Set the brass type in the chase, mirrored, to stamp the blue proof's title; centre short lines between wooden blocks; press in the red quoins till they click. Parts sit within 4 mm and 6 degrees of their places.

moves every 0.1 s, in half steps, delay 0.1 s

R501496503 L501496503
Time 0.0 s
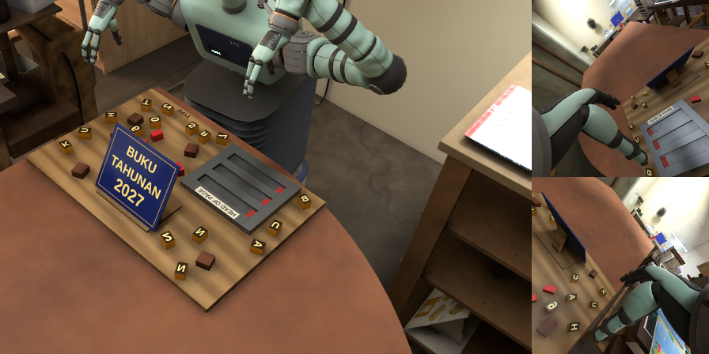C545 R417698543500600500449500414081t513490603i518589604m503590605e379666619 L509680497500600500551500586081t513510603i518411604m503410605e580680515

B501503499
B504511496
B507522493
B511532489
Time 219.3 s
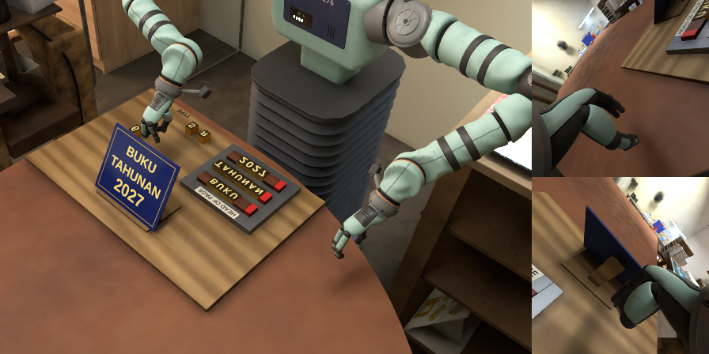C545 R451730503500600501434500425000t518537568i515540605m505537562e429671584 L561738435500600500582500557043t512488604i517433605m503433605e637648462

Rt500500502i499502501m500500501
Rt499498515i499514503m500501510
Rt497484532i500532503m499511529
Rt496464535i502541501m498537540
Rt496455523i503539497m499549533
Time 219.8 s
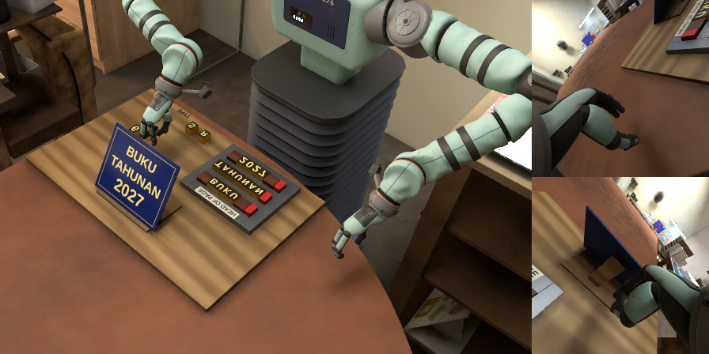C545 R451730503500600501434500425032t514518602i515571608m504554597e429671584 L561738435500600500582500557043t512488604i517433605m503433605e637648462

Rt498466508i504525496m500542516
Rt499480498m500525502
Rm500510499
hold
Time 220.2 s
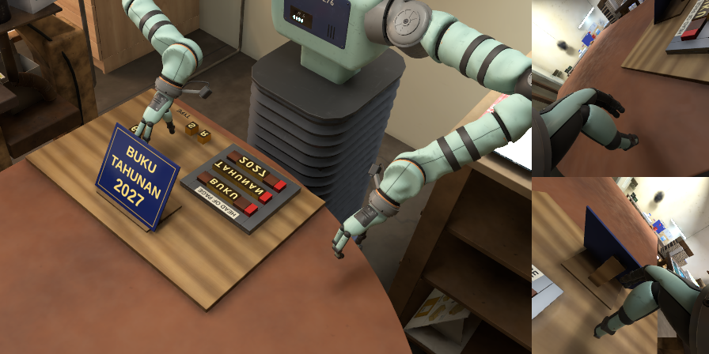C545 R451730503500600501434500425081t513491604i518589604m504588605e429671584 L561738435500600500582500557043t512488604i517433605m503433605e637648462

Rm500503500
hold
hold
hold
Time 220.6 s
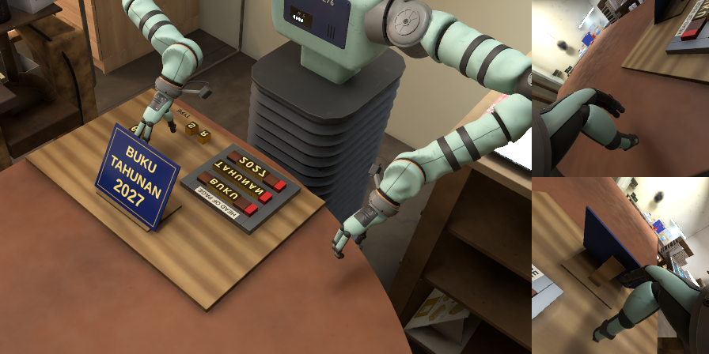C545 R451730503500600501434500425081t513490603i518589604m504590605e429671584 L561738435500600500582500557043t512488604i517433605m503433605e637648462

hold
Rm500499500
hold
hold
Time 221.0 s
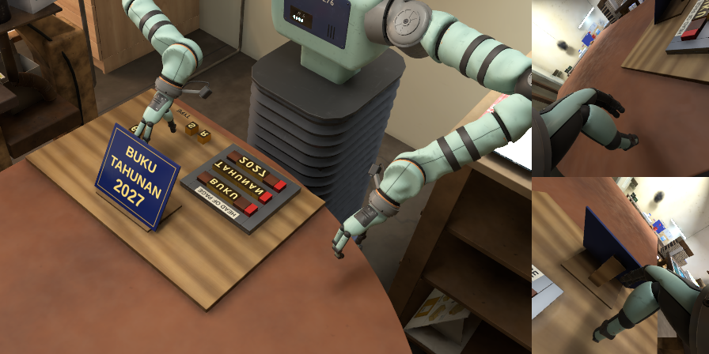C545 R451730503500600501434500425081t513490603i518589604m504590605e429671584 L561738435500600500582500557043t512488604i517433605m503433605e637648462

done
